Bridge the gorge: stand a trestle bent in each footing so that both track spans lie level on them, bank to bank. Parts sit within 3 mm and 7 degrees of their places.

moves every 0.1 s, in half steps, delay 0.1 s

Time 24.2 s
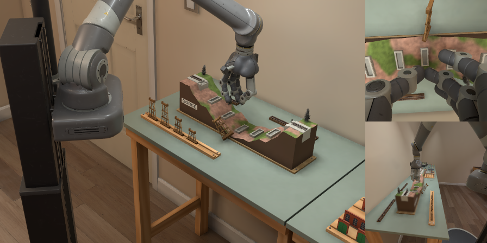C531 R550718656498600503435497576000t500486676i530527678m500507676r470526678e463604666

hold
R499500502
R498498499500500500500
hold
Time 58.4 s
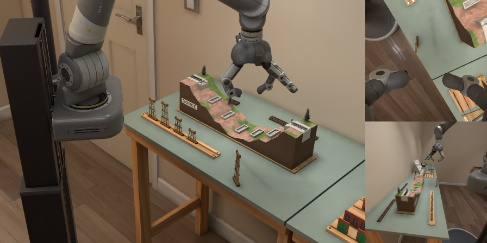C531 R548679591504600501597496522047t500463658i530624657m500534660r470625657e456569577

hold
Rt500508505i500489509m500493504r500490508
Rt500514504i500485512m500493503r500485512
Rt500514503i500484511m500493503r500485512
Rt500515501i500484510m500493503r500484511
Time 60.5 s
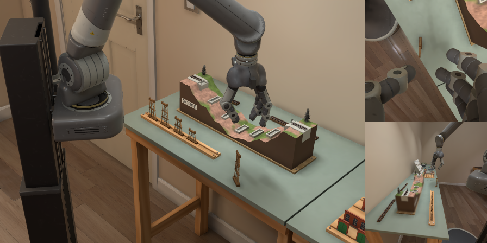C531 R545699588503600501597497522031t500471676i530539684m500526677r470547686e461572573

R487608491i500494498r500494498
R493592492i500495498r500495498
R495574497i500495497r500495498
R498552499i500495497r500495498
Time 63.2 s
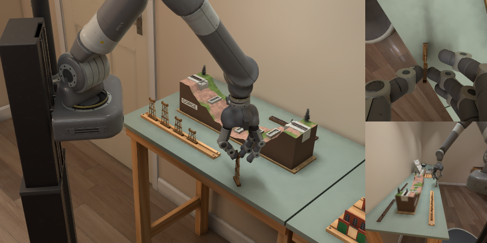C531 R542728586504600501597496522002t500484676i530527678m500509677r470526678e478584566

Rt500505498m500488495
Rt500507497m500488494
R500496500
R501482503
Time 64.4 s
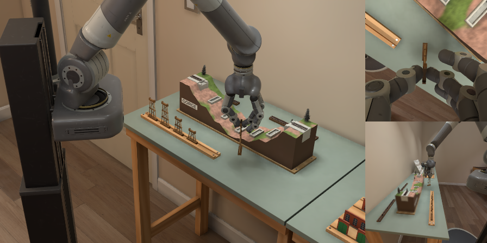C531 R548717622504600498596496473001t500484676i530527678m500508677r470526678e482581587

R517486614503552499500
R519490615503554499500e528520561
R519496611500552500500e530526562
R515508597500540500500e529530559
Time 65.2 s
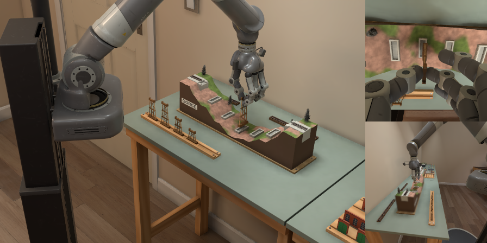C531 R554720659502600497569496428001t500484676i530527678m500508677r470526678e493591609

R500504500
hold
hold
R499502497502500501500
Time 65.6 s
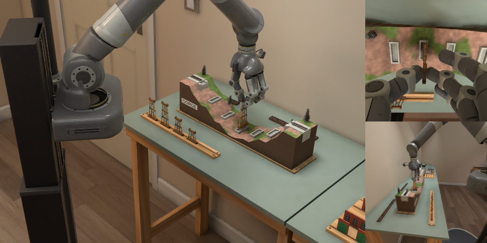C531 R554720659503600497569496428001t500484676i530527678m500508677r470526678e493591609

R498504499504500502500
R498506499504500502500
R499506497503500504500
R500506500
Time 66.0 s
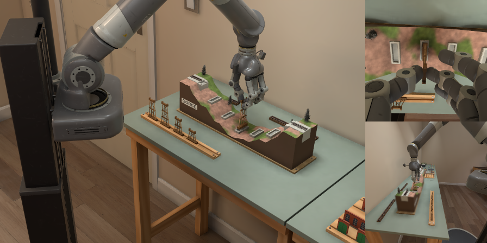C531 R554721659501600499569498428001t500484676i530527678m500508677r470526678e493591608

R500506500
R500506500
R500508500
R500510500
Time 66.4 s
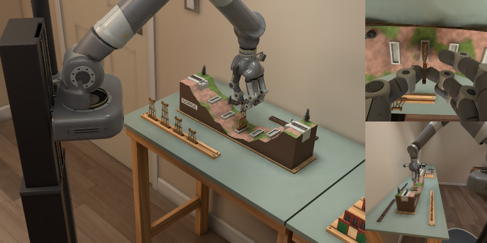C531 R554723659501600499569499428001t500484676i530527678m500508677r470526678e495592608

R500510500
hold
hold
Rt500487500m500508500
Rt500488498m500507499
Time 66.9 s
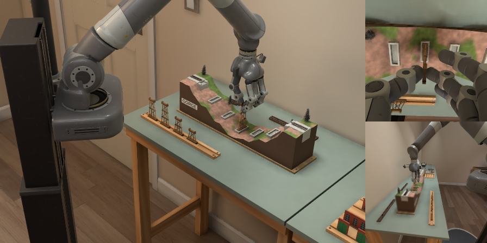C531 R554724659501600499569499428001t500484676i530527678m500509677r470526678e495593609

Rt500490496m500507499
Rt500488499m500509500
Rt500494501m500512502
Rt500498502
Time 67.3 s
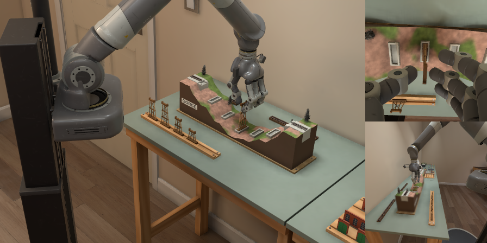C531 R554724659501600499569499428020t500473673i530527678m500516676r470526678e495593609

Rt500501502
Rt500502501
hold
hold
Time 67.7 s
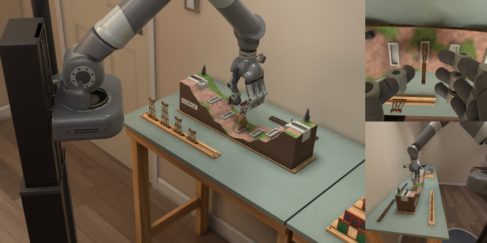C531 R554724659501600499569499428032t500470676i530527678m500526678r470526678e495593609

R496478500
R486456501
R464456503500492500500
R446468507498482499500
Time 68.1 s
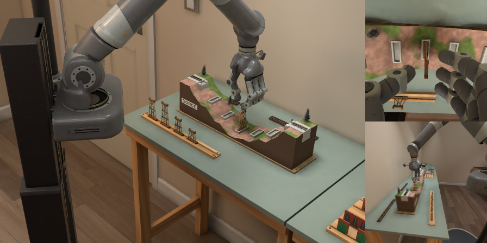C531 R551718659501600500570499428032t500471676i530527678m500526678r470526678e490588607

R436480508498470499500
R432486511500456500500
R432490508500450500500
R432494508500448500500
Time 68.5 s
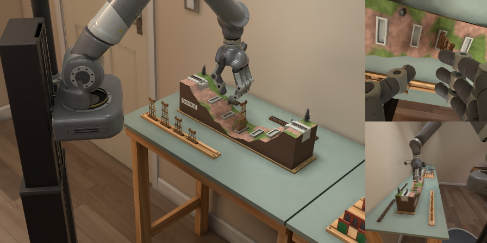C531 R537714661502600500587498450032t500471676i530527678m500526678r470526678e482581606

R431496510499446502500e477482487
R431496510499446502500e479484488
R432498508500448500500e475484491
R432498508500448500500e474484493
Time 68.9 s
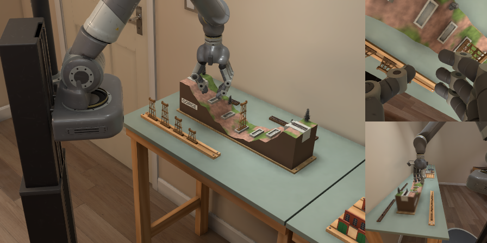C531 R521713663502600500599498489032t500471676i530527678m500526678r470526678e476577604

R429500509500448500500e476486494
R431500510500446500500
R432502508500446500500
R432506508500448500500
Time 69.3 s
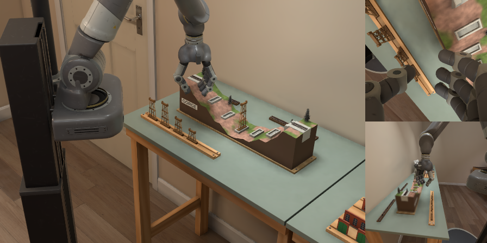C531 R506713665503600501595497531032t500471676i530527678m500526678r470526678e470574603

R432510508500450500500
R433516509500454500500
R438526509500464500500
R445536509499476502500
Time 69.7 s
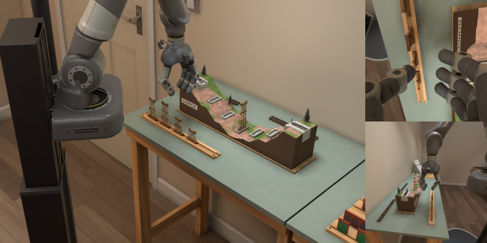C531 R491716667504600502577496563032t500471676i530527678m500526678r470526678e467573605

R460548506501488503500
R476554503
R488546500
R496534500
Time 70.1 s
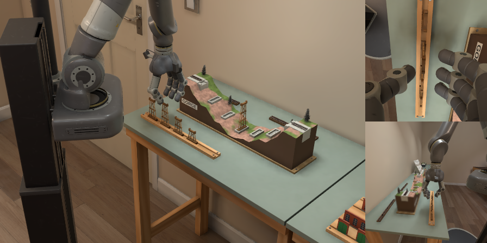C531 R483727668502600502572497569032t500471676i530527678m500526678r470526678e473577612

R498518499
hold
hold
hold
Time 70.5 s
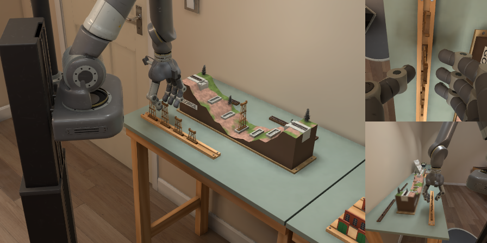C531 R483730668502600503572497569032t500471676i530527678m500526678r470526678e474578613

hold
Rt500514500m500492501
hold
Rm500491500
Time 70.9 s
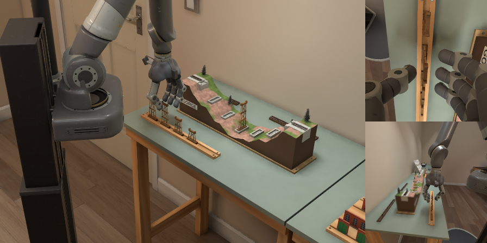C531 R483730668502600503572496569019t500479676i530527678m500521679r470526678e474578613

Rm500489499
Rt500503500m500490498
hold
Rm500495499
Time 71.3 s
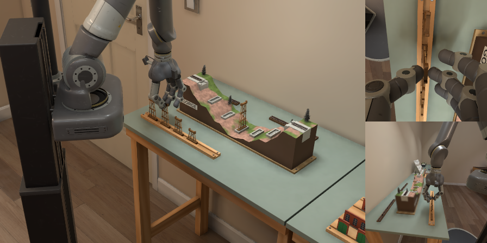C531 R483730668502600503572496569004t500484676i530527678m500512678r470526678e474578613

Rt500502500m500493498
Rm500491497
Rt500504499m500490496
Rm500489496
Rt500507497m500489495
R500498500t500508497
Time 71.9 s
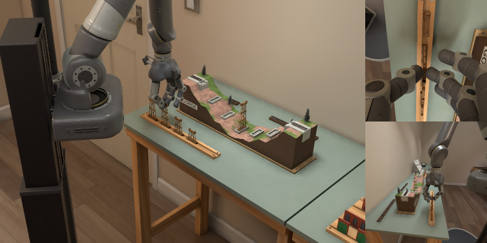C531 R483730668502600503572496569002t500484677i530527678m500509677r470526678e474578613

R500482500e494494485
R503462499e481484472
R509438496e464474457
R519422494500496500500e453470449
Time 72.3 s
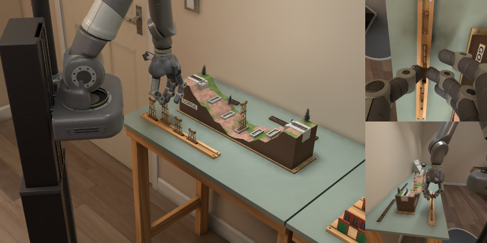C531 R484722668503600503572496569001t500484676i530527678m500509677r470526678e469574607

R537422491500488500500e457476449
R555428487499476502500e471486452
R569440483499462502500e495496456
R577454481499454502500e516506459
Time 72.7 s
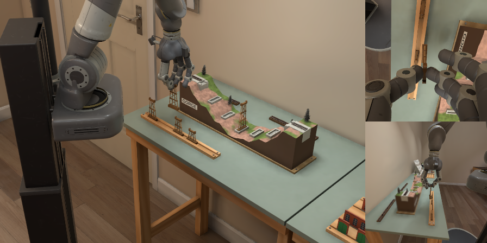C531 R492707666502600503562496578001t500484676i530527678m500509677r470526678e463570599

R585466478498448499500e533514461
R588472478498446499500
R588478478500448500500
R589482479500448500500
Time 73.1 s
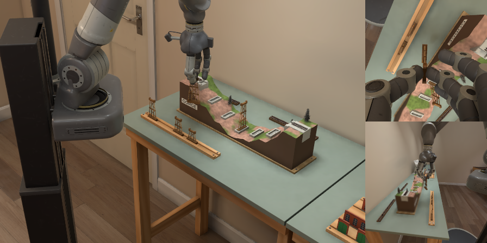C531 R511700661501600503527496596001t500484676i530527678m500509677r470526678e468573590

R589484479498446499500
R588484478498446499500
R588484478498446499500
R589486476498446499500
